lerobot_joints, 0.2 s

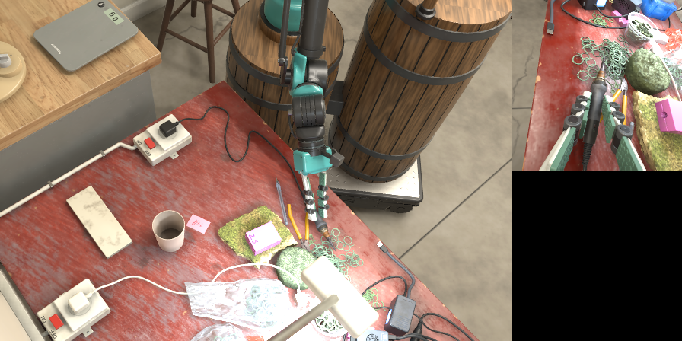R joints -95 32 155 13 45 146, 105 639 30, -23 68 -69, 85 48 20, 19. Camera 301 1232 1222, -2 -50 -87, -99 -9 8
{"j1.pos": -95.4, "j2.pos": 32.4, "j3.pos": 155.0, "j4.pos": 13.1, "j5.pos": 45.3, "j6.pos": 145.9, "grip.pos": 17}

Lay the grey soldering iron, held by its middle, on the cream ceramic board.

{"j1.pos": -95.4, "j2.pos": 31.6, "j3.pos": 154.4, "j4.pos": 13.1, "j5.pos": 45.3, "j6.pos": 145.8, "grip.pos": 0}
